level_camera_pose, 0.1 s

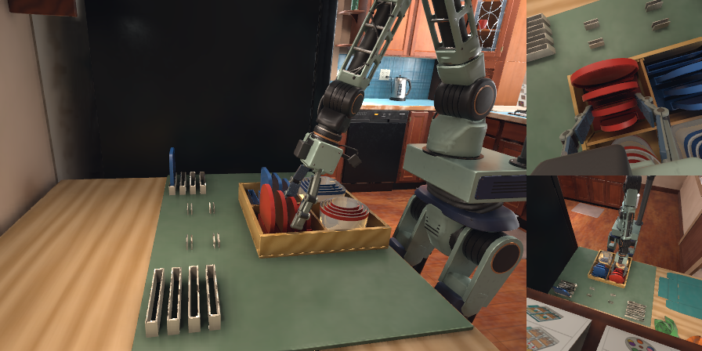R 82 334 734, -33 94 -6, -19 0 98, 89. Base. Camera 408, 1 32 95, 100 -4 0
R521584434467594494481500598089 B500500500

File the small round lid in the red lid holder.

R521584434467594494481500598088
